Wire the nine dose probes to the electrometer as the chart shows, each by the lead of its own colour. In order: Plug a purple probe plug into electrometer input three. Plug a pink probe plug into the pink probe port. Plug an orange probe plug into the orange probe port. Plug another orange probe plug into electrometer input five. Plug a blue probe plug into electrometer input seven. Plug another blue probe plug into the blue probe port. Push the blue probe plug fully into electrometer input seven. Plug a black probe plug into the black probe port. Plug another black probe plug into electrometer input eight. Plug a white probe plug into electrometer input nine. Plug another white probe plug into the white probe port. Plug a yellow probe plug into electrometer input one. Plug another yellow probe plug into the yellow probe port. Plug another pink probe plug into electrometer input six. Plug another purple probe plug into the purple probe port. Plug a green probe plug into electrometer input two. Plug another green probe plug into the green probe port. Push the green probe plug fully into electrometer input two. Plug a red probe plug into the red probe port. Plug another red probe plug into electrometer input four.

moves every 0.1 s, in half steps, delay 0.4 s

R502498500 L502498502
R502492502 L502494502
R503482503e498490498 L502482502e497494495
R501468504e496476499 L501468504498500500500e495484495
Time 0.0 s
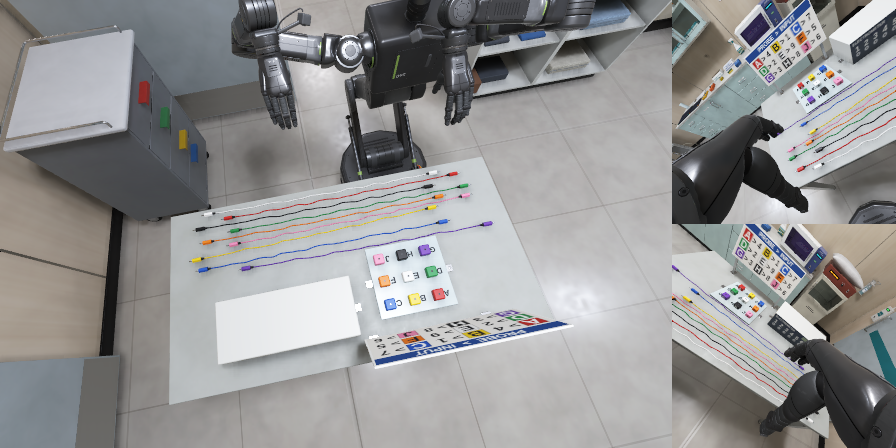C569 R459661401500600500524500403096t515488623i521606624m504606625r487607622l472604602e421664472 L567672409500600500476500597096t515512623i521394624m504394625r487393622l472396602e640632446

R501454504498500500500e497462503 L501456504e496472499
R503446503e499450504 L501448504e494468501
R504446501e499448504 L502448502e495464503
R504452499e499450504 L504454499e495464503
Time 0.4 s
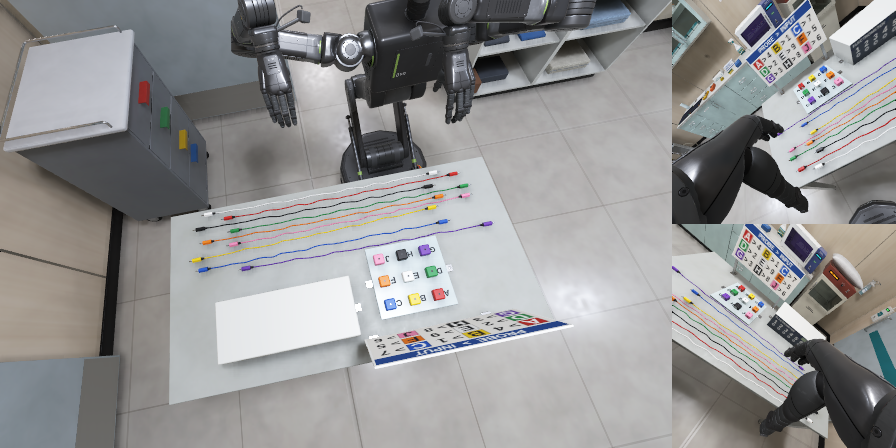C569 R459659401500600500524500403096t515488623i521606624m504606625r487607622l472604602e421663472 L567670409500600500476500597096t515512623i521394624m504394625r487393622l472396602e640632446

R502456498e499454504 L503458497e495464503
R502458498e498458502 L502460500e495464503
R503458497e498458502 L502460500e495464503
R504458499e498456502 L502460500e497464503
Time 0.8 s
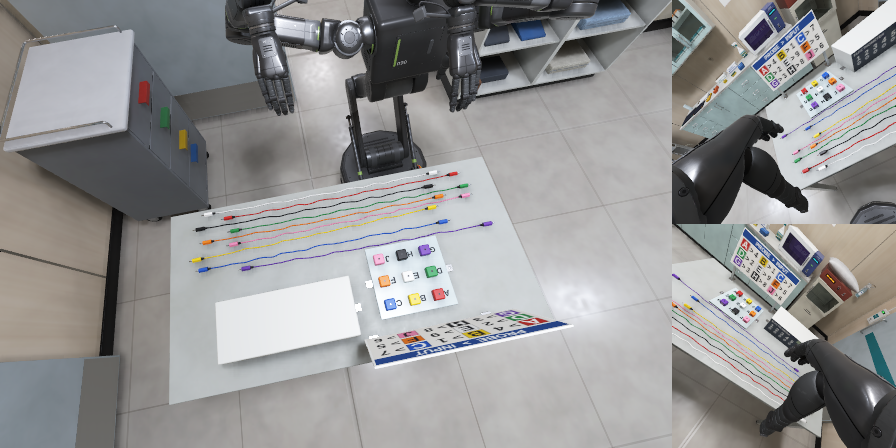C569 R459648402500600499524499403096t515488623i521606624m504606625r487607622l472604602e420653473 L567659410500600499476501597096t515512623i521394624m504394625r487393622l472396602e639625446

R504460499e498458502 L504462499e496464501
R503458497e498456502 L504460499e496464501
R503458497e498456500 L503458497e496464501
R503458497e498458500 L503458497e496464499
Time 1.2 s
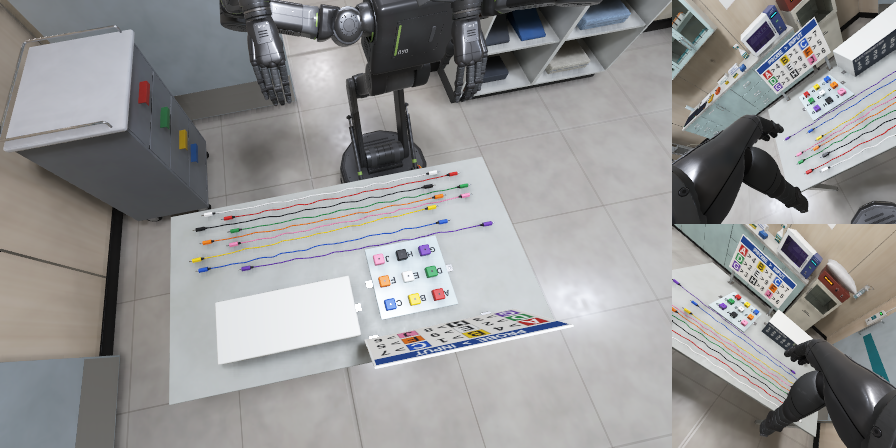C569 R459640402500600499524499403096t515488623i521606624m504606625r487607622l472604602e420643474 L567651410500600499476501597096t515512623i521394624m504394625r487393622l472396602e639617447

R503464497e497466497 L503466497502500500500e497466497
R504476499502500500500e496480493 L502478500e497474497
R504490499e496494493 L502492500e499490496
hold
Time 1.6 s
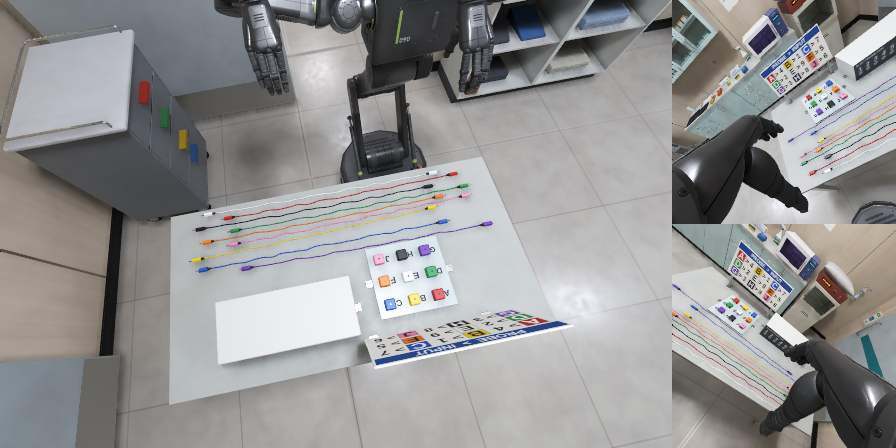C569 R459630401500600499524499403096t515488623i521606624m504606625r487607622l472604602e420632475 L567641409500600499476501597096t515512623i521394624m504394625r487393622l472396602e639609448

hold
R502496502
hold
hold
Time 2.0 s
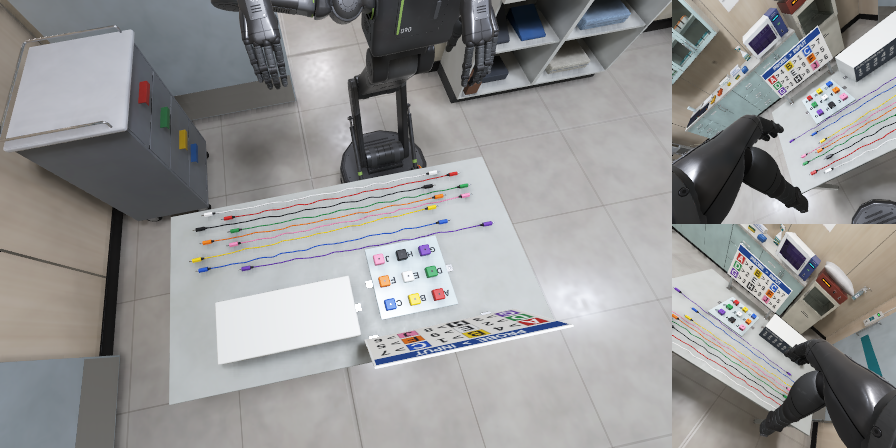C569 R459627401501600500524500403096t515488623i521606624m504606625r487607622l472604602e419627474 L567638409500600500476500597096t515512623i521394624m504394625r487393622l472396602e638604447

B501496500
B503489499
B506481499
B509474499
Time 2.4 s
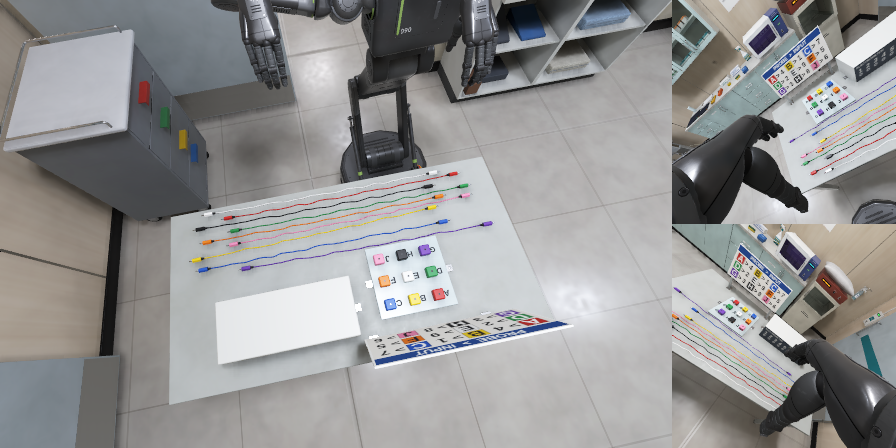C569 R459627401501600500524500403096t515488623i521606624m504606625r487607622l472604602e419627474 L567638409500600500476500597096t515512623i521394624m504394625r487393622l472396602e638605447

B511468498
B513462498
B514456498
B515452497
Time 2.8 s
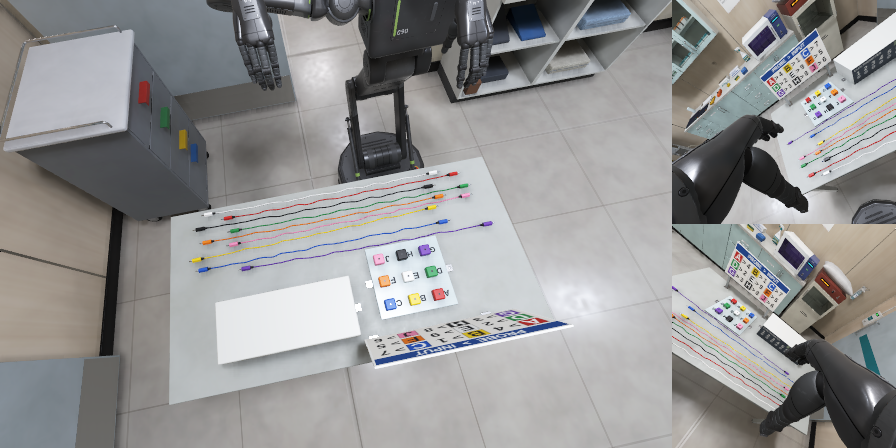C569 R454626399500600500523500403096t515488623i521606624m504606625r487607622l472604602e415628472 L563638407500600500477500597096t515512623i521394624m504394625r487393622l472396602e634604445

B516449497
L502498500 B518445497
B518443497
B518443497
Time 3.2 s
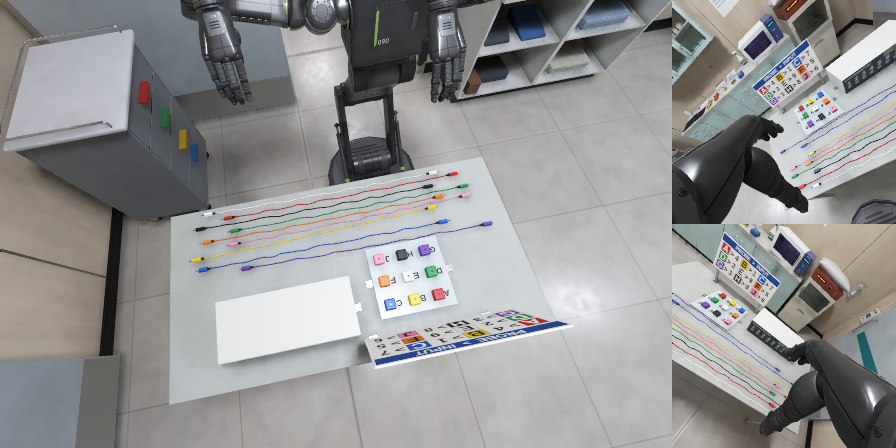C569 R437627389500600500523500403096t515488623i521606624m504606625r487607622l472604602e401628464 L546638396500600500477500597096t515512623i521394624m504394625r487393622l472396602e619604435

B518444497
B517447497
B517449497
B516453497
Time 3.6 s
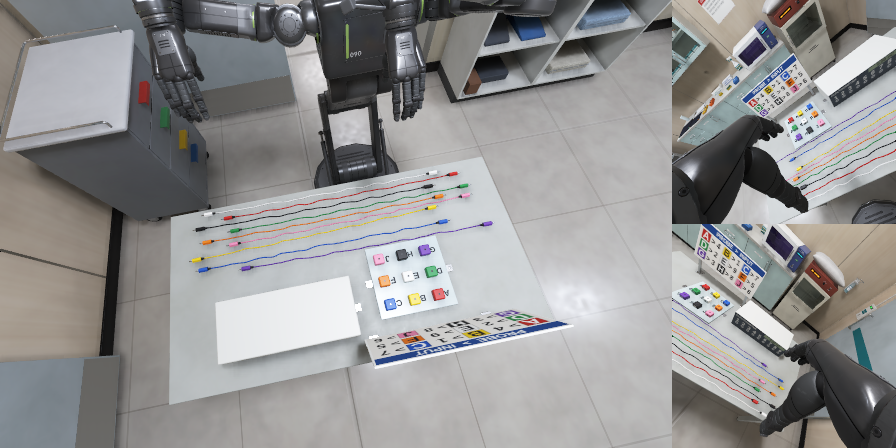C569 R414627377501600500522500402096t515488623i521606624m504606625r487607622l472604602e379628452 L523638383500600500478500598096t515512623i521394624m504394625r487393622l472396602e597604422

B514457497
B512462498
B510468499
B508475499
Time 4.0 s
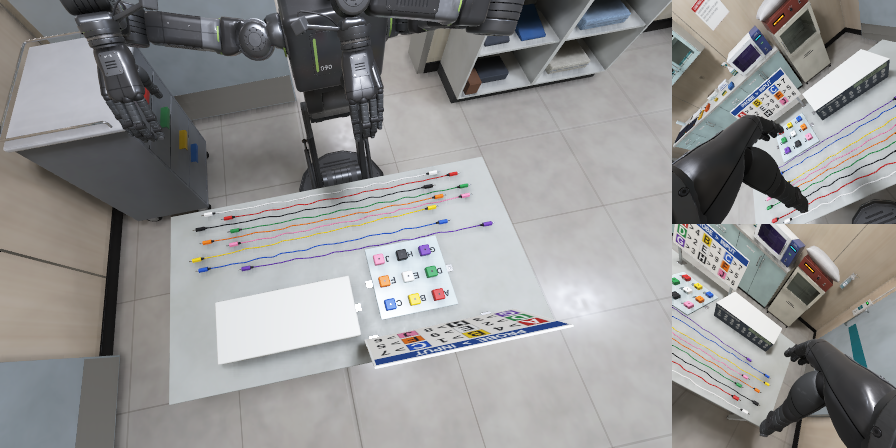C569 R395627367501600500521500402096t515488623i521606624m504606625r487607622l472604602e358627441 L503638372500600500479500598096t515512623i521394624m504394625r487393622l472396602e576605408

B506482499
B503491499
hold
hold
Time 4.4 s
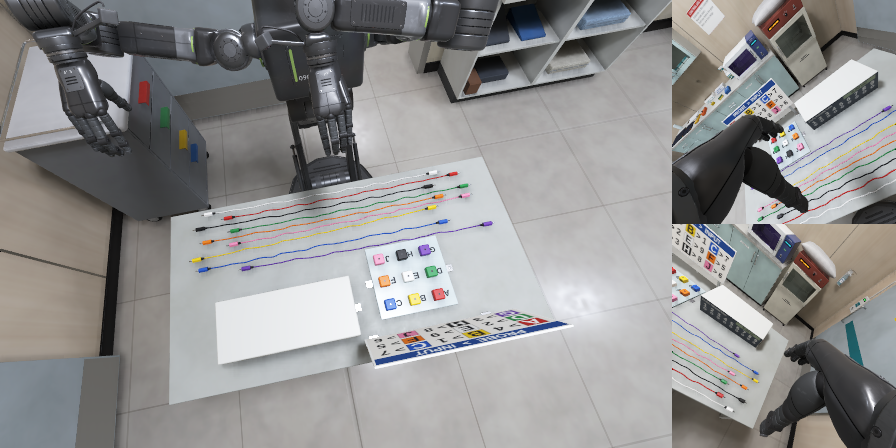C569 R377627357501600500520500402096t515488623i521606624m504606625r487607622l472604602e342627433 L486638362501600500480500598096t515512623i521394624m504394625r487393622l472396602e560605399

hold
hold
hold
hold
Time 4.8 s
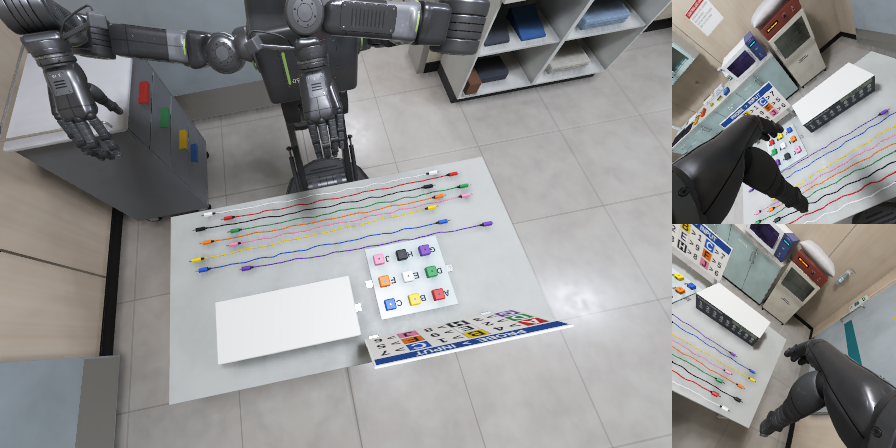C569 R374627356501600500520500402096t515488623i521606624m504606625r487607622l472604602e337627431 L483638360500600500480500598096t515512623i521394624m504394625r487393622l472396602e556605396

hold
hold
E501500
E514504
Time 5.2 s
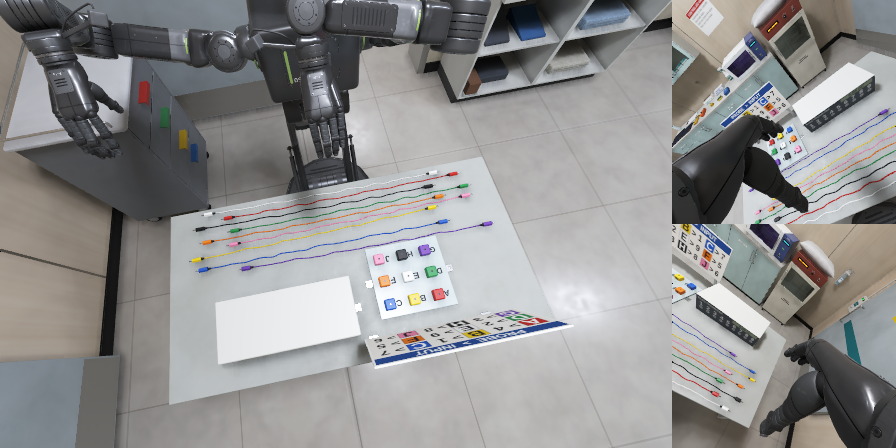C569 R374627356501600500520500402096t515488623i521606624m504606625r487607622l472604602e338628431 L483638360500600500480500598096t515512623i521394624m504394625r487393622l472396602e555604396

E541512
E572522
E591527
R502498500 E588526
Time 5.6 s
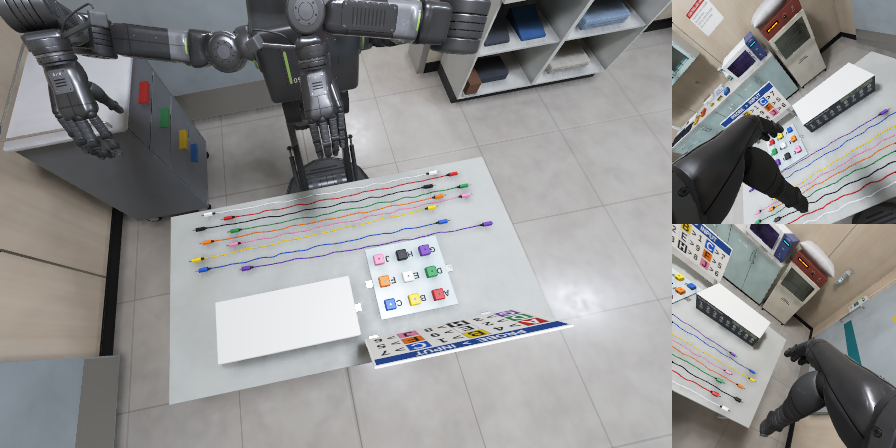C569 R375626356501600500520500402096t515488623i521606624m504606625r487607622l472604602e337627431 L483638360500600500480500598096t515512623i521394624m504394625r487393622l472396602e555605396

E563519
hold
hold
hold
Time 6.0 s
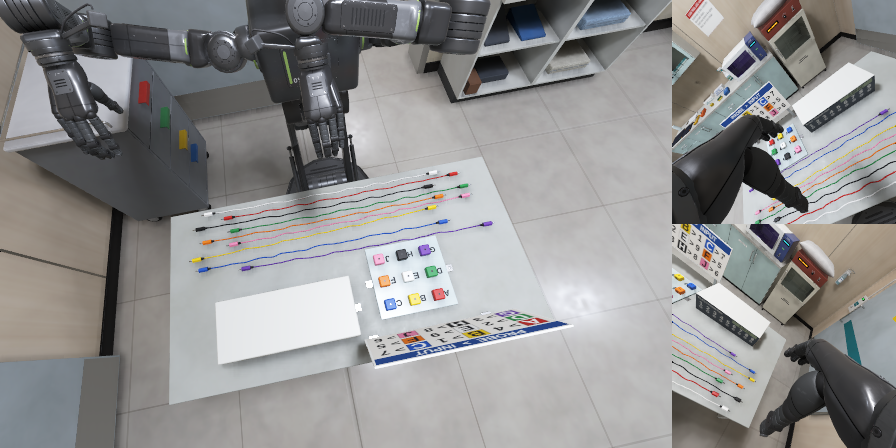C569 R374627356501600500520500402096t515488623i521606624m504606625r487607622l472604602e337627431 L483638360500600500480500598096t515512623i521394624m504394625r487393622l472396602e555605396

hold
hold
hold
hold
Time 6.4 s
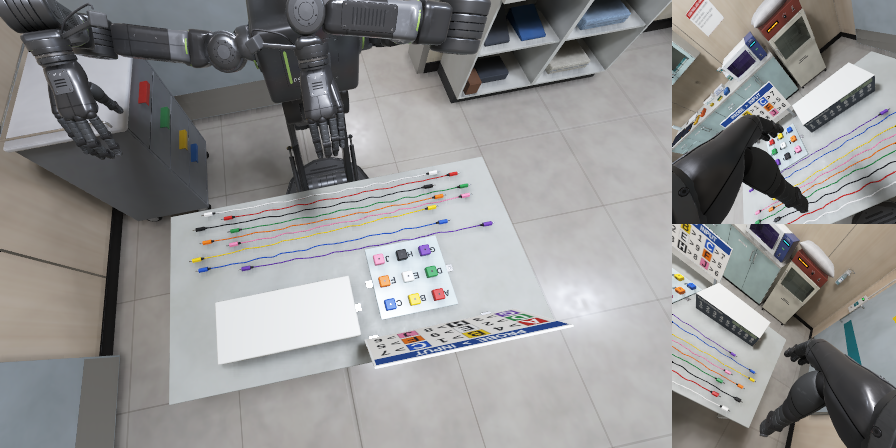C569 R374627356501600500520500402096t515488623i521606624m504606625r487607622l472604602e337627431 L483638360500600500480500598096t515512623i521394624m504394625r487393622l472396602e555605396

Lm500503500
Li498500500m500520498r500513502l500503502
Li496500500m500547483r500540494l502524507
Li495500500m502556459r502562468l506556494
Lm502541454r503552450l507562465
Li498500500m502517466r502526453l505540454
Lr501505473l502511463
Ll500500487
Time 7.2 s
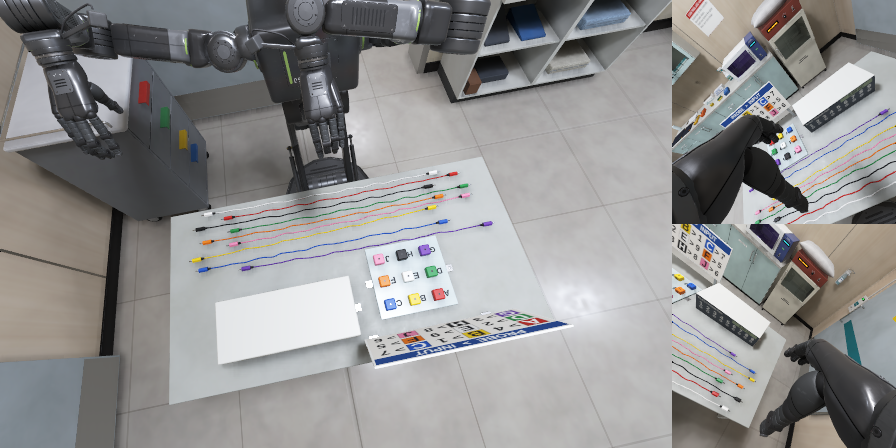C569 R374627356501600500520500402096t515488623i521606624m504606625r487607622l472604602e337627431 L483638360500600500480500598092t515512623i519394624m504416622r487409623l472402605e555605396

Ll501500497
Rm500497500 Lr500500499l501500498
Ri498500500m500480498r500487501l500497502 Lr500500499l501500498
Ri496500500m501453483r500460494l502476507
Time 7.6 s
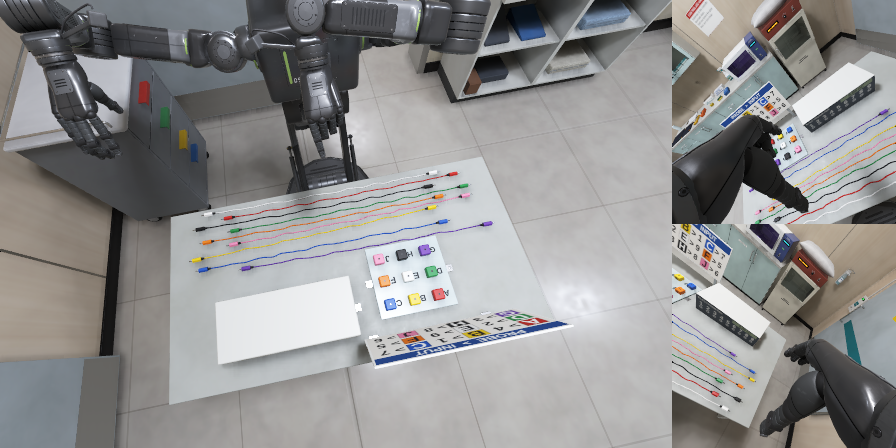C569 R374627356501600500520500402096t515488623i521606624m504606625r487607622l472604602e337627431 L483638360500600500480500598072t515512623i516395624m506456576r490460570l479462565e555605396

Ri495500500m502444459r502439468l506444494 Ll500499499
Rm502459454r503448451l507438465
Ri498500500m502483466r502474452l505460454
Rr501494473l502489463
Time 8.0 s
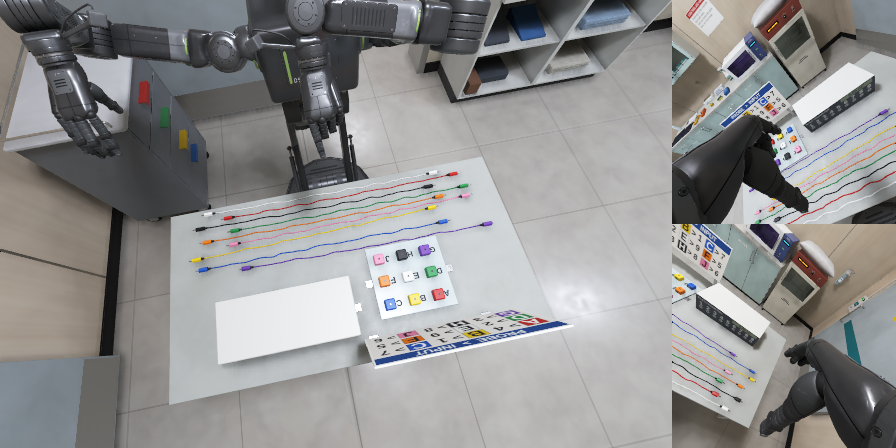C569 R374627356501600500520500402096t515488623i521606624m504601625r487604622l472604603e337627431 L483638360500600500480500598072t515512623i516395624m506457575r490460567l479462561e555605396

Rr500500490l500500487
Rl501500497
Rr500500499l501500498 L500500500
Rl501500498 L496502501501502504500
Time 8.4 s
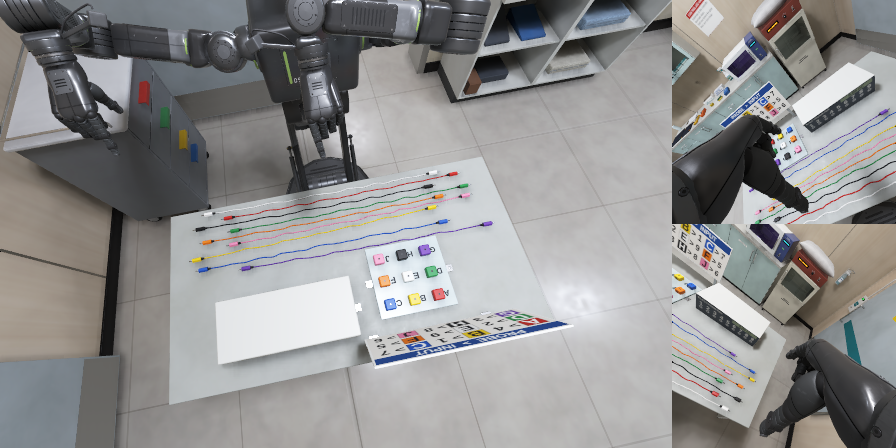C569 R374627356501600500520500402071t515488623i516604624m506544577r490540572l479537569e337627431 L483638360500600500480500598072t515512623i516395624m506457575r490460566l479461560e555605396

L491508502504504509500
Rl500501499 L485512503507504516500
L477516503508506522500
L468518506511508527500e508524489
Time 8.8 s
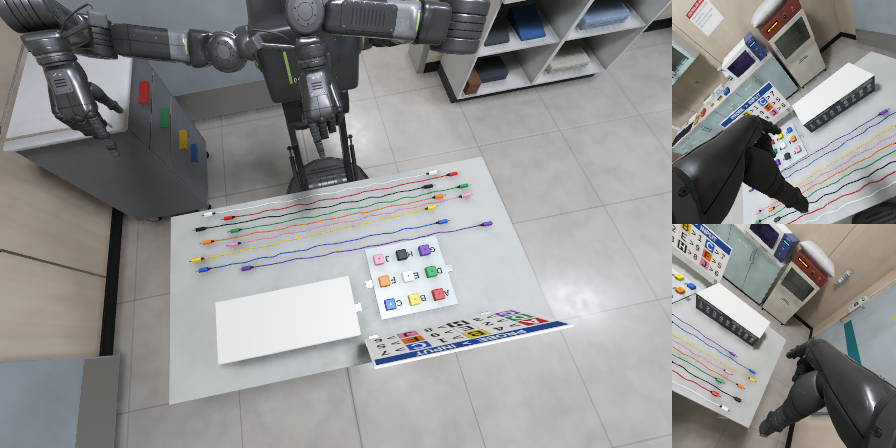C569 R374627356501600500520500402072t515488623i516605624m507543575r490540567l479538562e337627431 L483638360500600500480500598072t515512623i516395624m506457575r490460566l479461560e555604396

L461518508513508533500e510528490
L456516513516508540500e513538486
L451514518521508545500e515548485
L449508520524508550500e517552485
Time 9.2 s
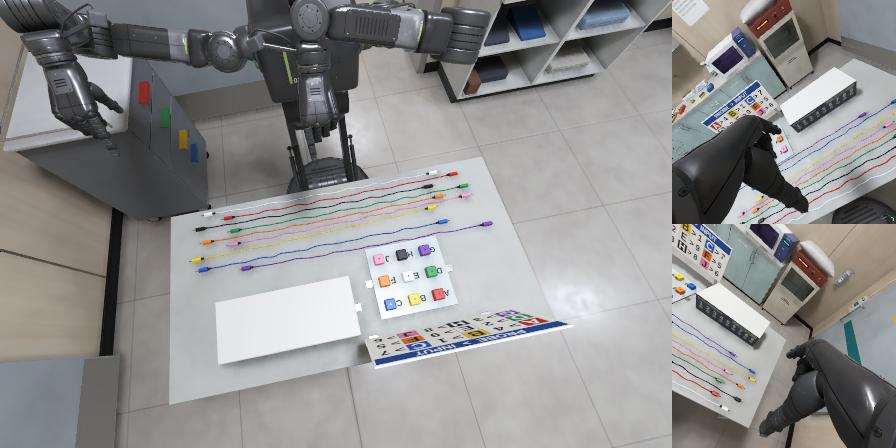C569 R374627356501600500520500402072t515488623i516605624m507543575r490540566l479539560e337627431 L477641361487599505484493598072t515512623i516395624m506457575r490460566l479461560e557608394

L446500521525506556500e519556488
L448488524528504561500e521566488
L452478525533502566500e520574490
L459464522537500569500e524576495
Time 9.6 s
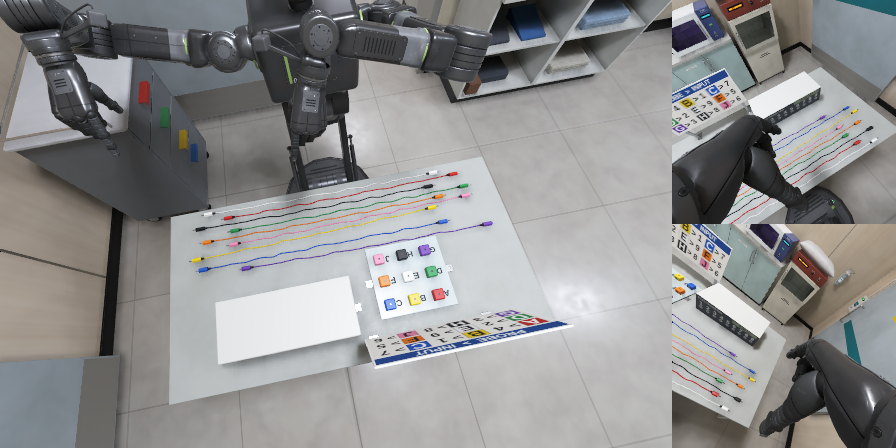C569 R374627356501600500520500402072t515488623i516605624m507543575r490540566l479539560e337627431 L466644365459589520495476597072t515512623i516395624m506457575r490460566l479461560e560616392

L470450518542498574500e522580501
L483438511545496579500e525584505
L502430498547494579500e521590508
L522422484550492582500e521592515
